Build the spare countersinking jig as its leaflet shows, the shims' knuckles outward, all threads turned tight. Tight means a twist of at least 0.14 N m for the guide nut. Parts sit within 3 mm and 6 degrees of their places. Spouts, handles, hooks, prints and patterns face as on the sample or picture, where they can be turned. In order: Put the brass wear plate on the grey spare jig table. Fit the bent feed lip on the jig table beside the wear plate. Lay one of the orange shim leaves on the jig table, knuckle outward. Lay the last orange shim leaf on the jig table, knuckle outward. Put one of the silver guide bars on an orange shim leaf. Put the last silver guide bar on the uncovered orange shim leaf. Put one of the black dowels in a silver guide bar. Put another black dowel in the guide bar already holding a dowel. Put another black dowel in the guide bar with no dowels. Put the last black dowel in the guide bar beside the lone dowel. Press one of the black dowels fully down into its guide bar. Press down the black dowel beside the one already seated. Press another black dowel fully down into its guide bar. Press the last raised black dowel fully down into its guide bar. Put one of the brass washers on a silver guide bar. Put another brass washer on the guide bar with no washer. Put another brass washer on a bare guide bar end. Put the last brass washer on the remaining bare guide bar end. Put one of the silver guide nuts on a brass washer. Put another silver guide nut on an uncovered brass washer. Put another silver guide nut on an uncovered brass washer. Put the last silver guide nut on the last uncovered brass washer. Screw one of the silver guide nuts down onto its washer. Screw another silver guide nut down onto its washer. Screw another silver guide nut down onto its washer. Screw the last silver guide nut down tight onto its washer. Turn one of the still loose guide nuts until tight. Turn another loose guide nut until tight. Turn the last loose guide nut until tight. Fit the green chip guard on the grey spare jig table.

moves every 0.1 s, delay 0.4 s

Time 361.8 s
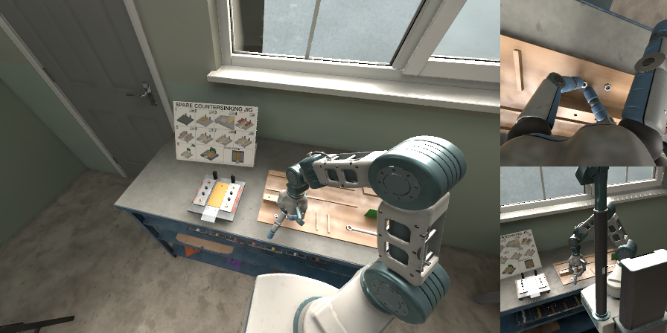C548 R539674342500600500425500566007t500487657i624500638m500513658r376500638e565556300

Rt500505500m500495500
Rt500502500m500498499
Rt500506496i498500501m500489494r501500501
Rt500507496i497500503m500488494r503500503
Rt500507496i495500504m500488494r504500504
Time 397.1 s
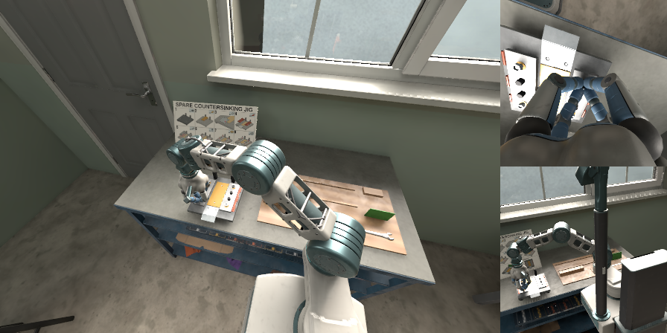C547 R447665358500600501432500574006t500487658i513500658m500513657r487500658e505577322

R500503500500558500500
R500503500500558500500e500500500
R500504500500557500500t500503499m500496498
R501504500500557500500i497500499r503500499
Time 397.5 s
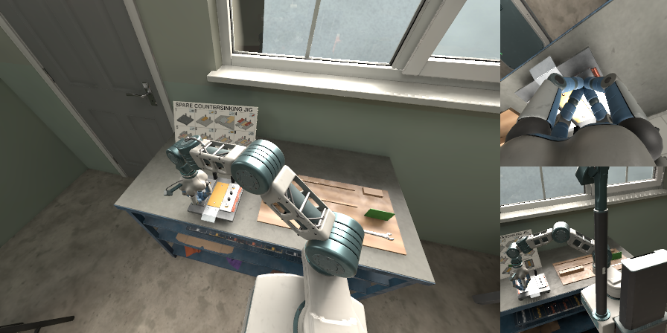C547 R447665358500600500508500600006t500488658i512500658m500513658r487500658e504577322

R500504500500558500500r504500499
R500503500500558500500
R500503500500554500500e500501500
R500504500500535499500m500495498
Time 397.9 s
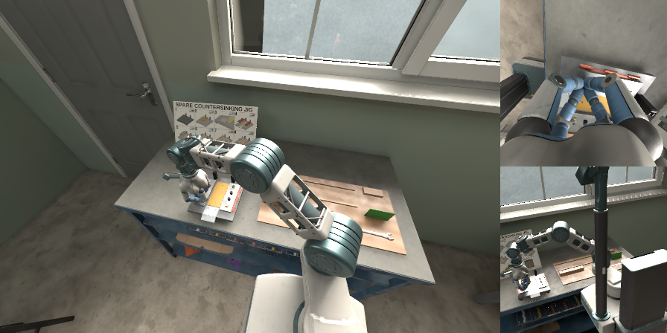C548 R446665358500600500585500553005t500488658i512500657m500512658r487500657e504576322

hold
R500504500500503500500
Rt500502499
hold
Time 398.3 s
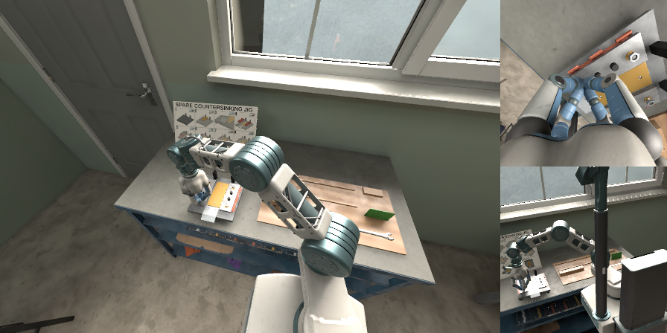C547 R447665358500600500599500485005t500488658i512500657m500512658r488500658e504575322

R500503500
R501500500
R501497500500497500500
R500497500500478500500t500501499
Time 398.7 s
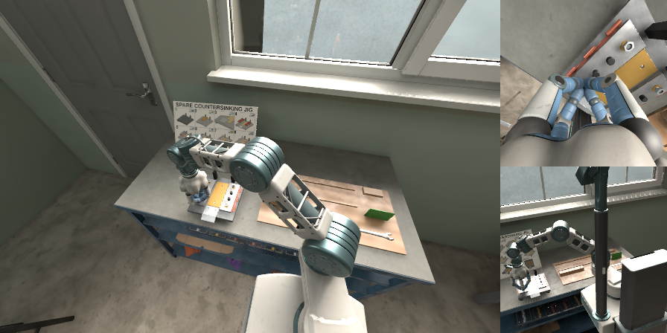C547 R446665358500600500597500474004t500488658i512500657m500512658r488500658e504575322

R500498500500457500500t500500499i499500500m500499500r501500500
R500499500500446500500t500499500i499500500m500501500r500500499
R500500500500444500500i500500499r500500499
R500500500500444500500i500500499
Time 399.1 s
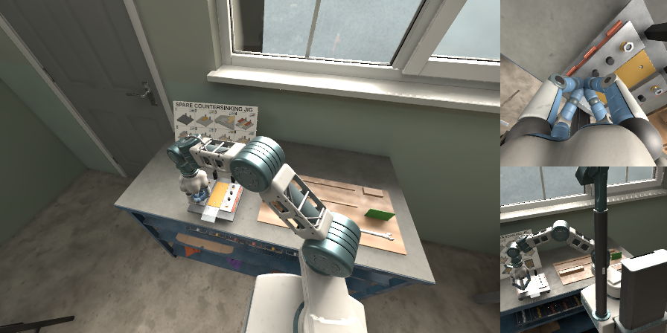C548 R447664358500600500599500487004t500488657i512500657m500511657r488500658e504575322

R500500500500443500500t500501500r501500500
R500500500500443500500i499500500m500499500e502504500
R500500500500444500500r501500500
R500500500500444500500i499500500
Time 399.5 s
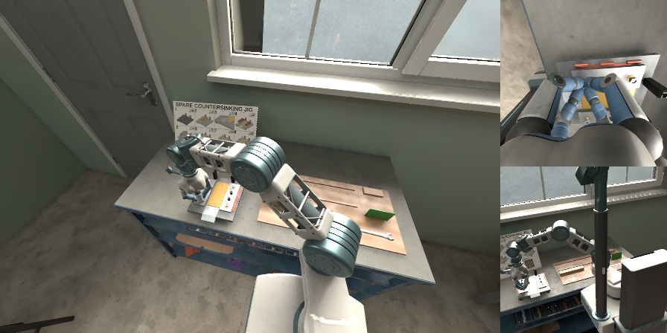C548 R447664358500600500584500554006t500487657i513500658m500513658r487500657e504575322

R500500500500444500500
R501500500500444500500
R501500500500443499500e501505500
R500500500500443499500
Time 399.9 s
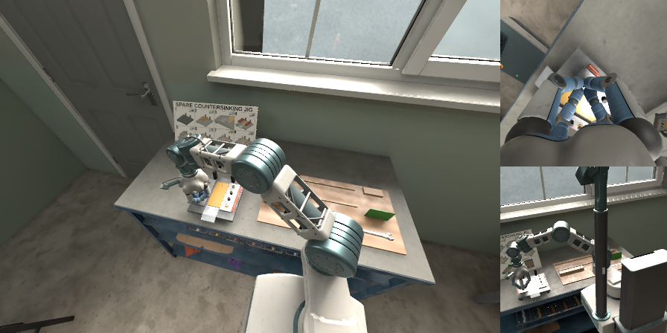C548 R447664358500600500517500598006t500488658i513500658m500513658r487500658e505576322

R499500499499444500500
R500500500499444500500
R501500500500444500500
R501500500500444500500
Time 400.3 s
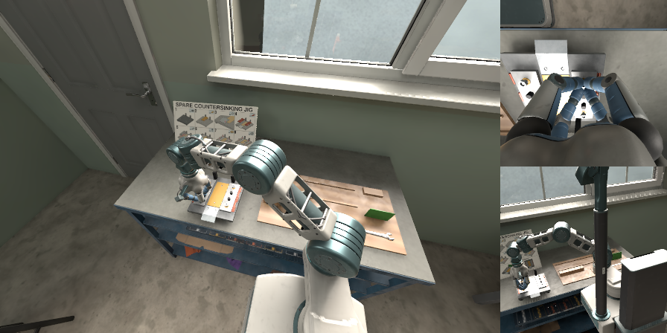C548 R447664358500600500439500579006t500488658i513500658m500513658r487500658e505577322

R500500499500443500500e500503500
R499500500500443500500
R500500500500444500500
R501500500500444500500
